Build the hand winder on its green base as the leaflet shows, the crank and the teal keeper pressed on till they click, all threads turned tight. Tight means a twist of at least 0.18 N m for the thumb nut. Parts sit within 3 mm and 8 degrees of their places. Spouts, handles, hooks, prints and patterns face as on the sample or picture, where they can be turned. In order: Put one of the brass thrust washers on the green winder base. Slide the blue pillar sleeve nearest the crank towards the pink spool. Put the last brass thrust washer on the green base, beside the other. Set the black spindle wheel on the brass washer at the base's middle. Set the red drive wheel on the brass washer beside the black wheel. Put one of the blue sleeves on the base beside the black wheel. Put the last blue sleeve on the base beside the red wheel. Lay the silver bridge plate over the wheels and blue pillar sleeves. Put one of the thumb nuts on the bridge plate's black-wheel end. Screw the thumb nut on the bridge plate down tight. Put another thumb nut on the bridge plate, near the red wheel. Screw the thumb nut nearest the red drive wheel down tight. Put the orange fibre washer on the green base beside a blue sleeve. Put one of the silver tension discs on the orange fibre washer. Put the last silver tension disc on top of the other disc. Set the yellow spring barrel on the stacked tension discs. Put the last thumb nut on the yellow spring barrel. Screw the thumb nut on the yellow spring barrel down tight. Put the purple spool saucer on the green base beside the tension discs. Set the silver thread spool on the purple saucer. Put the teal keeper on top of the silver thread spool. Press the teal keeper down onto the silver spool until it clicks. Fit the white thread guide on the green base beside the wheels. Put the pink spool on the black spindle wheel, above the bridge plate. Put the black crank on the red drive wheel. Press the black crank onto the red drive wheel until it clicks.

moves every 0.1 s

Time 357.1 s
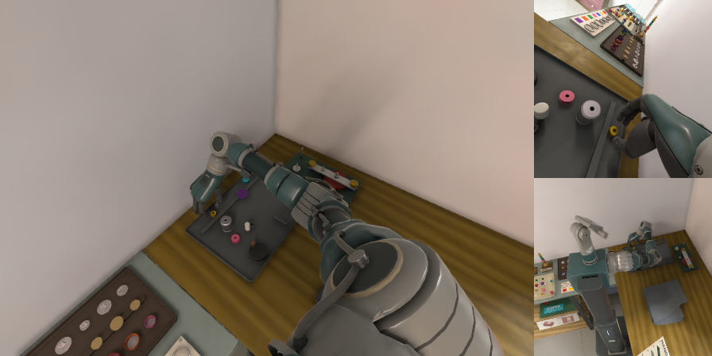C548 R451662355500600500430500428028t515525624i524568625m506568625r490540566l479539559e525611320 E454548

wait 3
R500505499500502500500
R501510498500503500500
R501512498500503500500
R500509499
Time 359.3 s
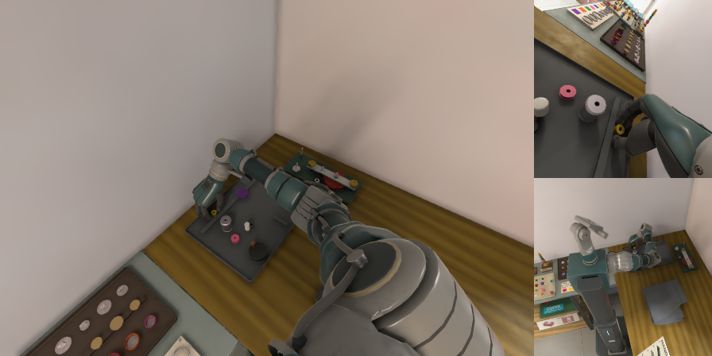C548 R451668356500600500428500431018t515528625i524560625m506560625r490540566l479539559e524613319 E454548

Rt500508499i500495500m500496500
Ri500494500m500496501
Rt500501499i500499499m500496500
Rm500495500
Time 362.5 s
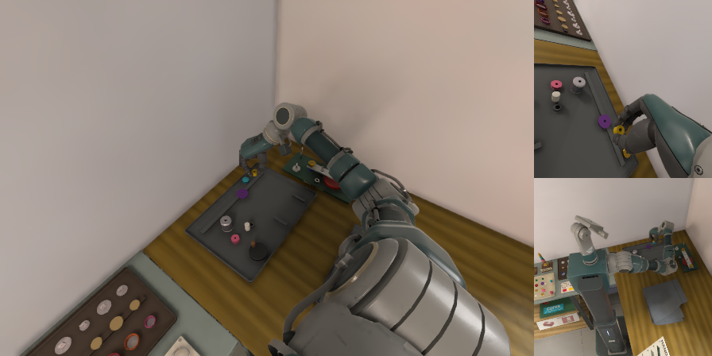C548 R487643379500600500400500502010t516531625i525555626m506555626r490543557l478542551e558604316 E454548

R529499518500519500500
R529499518501519500500
R529499518501518500500
R529499518500518500500
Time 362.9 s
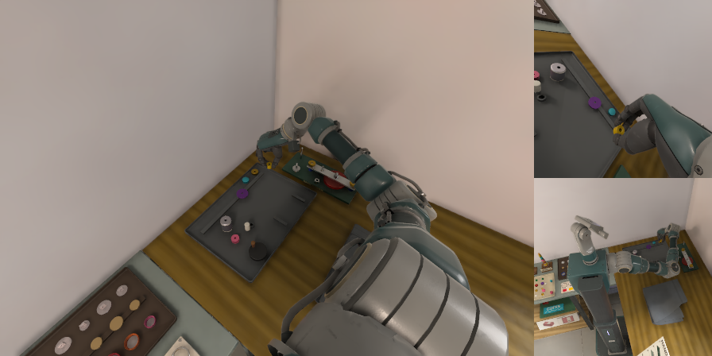C548 R497643387500600500404500527010t516531625i525555626m506555626r490543557l478542551e564603313 E454548

R529499519500519499500
R529500519500519499500
R529501519501519500500
R529502518501518500500
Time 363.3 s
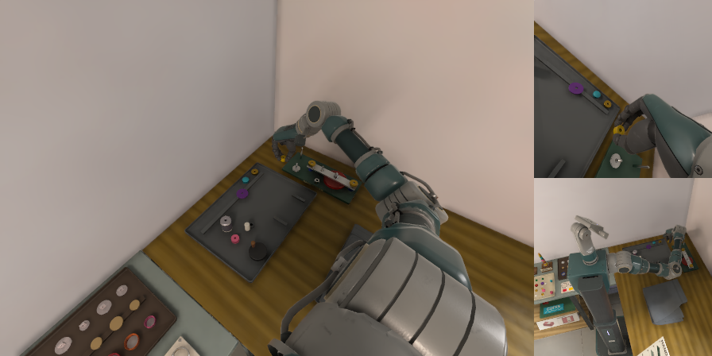C548 R511644396500600500416500555010t516531625i524555626m506556626r490543557l478542551e567602312 E454548

R527503516500517500500
R523504514500515500500
R518505511500512500500t500512496r500500499
R513506508501509500500
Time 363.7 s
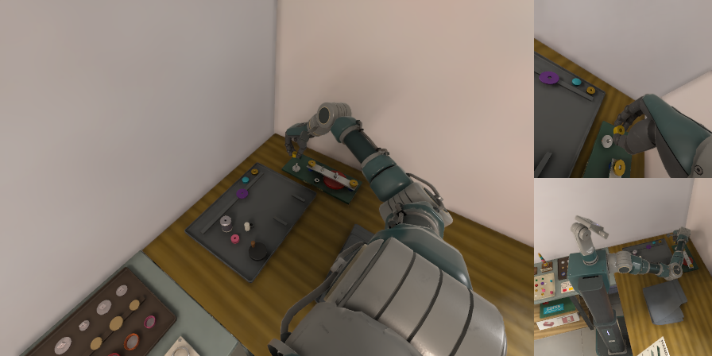C548 R521646403500600500430500571009t516531625i524555626m506556626r490543556l478542551e568602311 E454548

R509510505501506499500m500495497
R506514503500504499500m500494497
R503517501500502500500
R500516499t501512497
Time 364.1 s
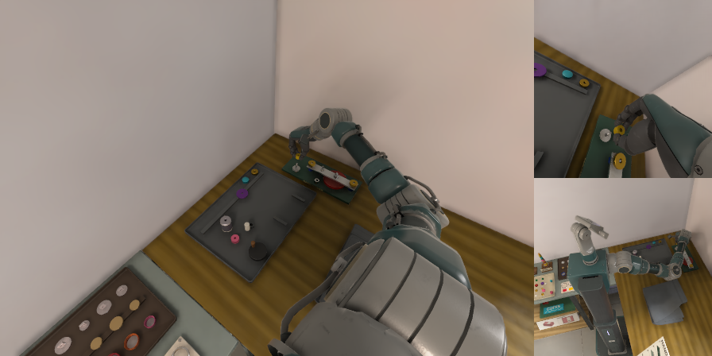C548 R524652405500600500435500576009t515531625i524555626m506556625r490543556l478542551e567603311 E454548

R500510498
R500503498
Rt501513496m499493497
hold
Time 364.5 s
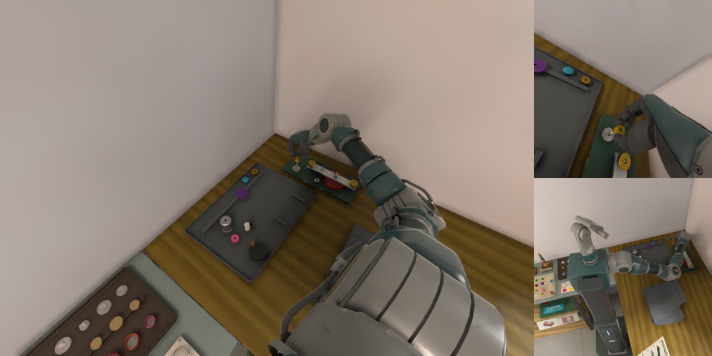C548 R524655405500600500435500576009t515531625i524555626m506556625r490543556l478542551e566604310 E454548

hold
hold
hold
hold
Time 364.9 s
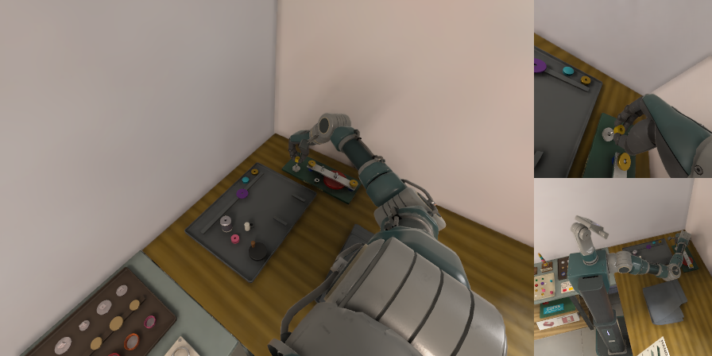C548 R524655405500600500435500576009t515532624i525556626m506556625r490543556l478542551e566604310 E454548

hold
R500502498501500500500i498492497m500494497
R499506497501500499500
R499507497501500499500
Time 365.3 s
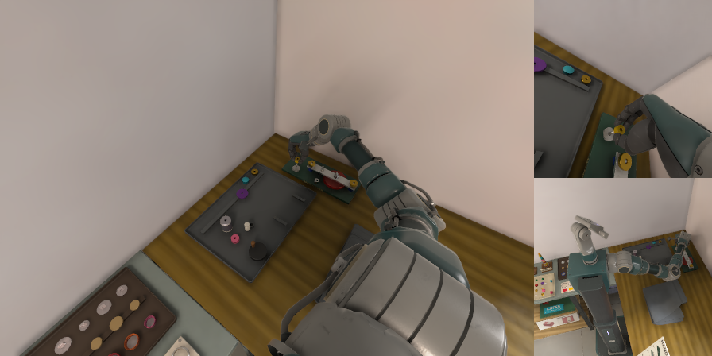C548 R524655405500600501435499576009t515532624i525555626m506556625r490543556l478542551e566605310 E454548

R500505499
R501503499
R500502499
R500501498
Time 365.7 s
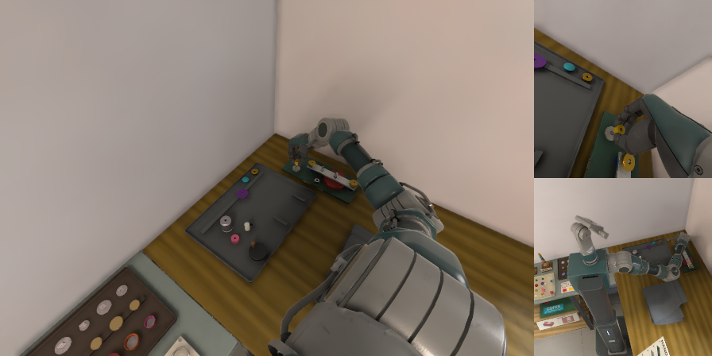C548 R524658405501600501435500576008t515532624i525555626m506556625r490543556l478542551e566606309 E454548

hold
hold
hold
hold
R500504498
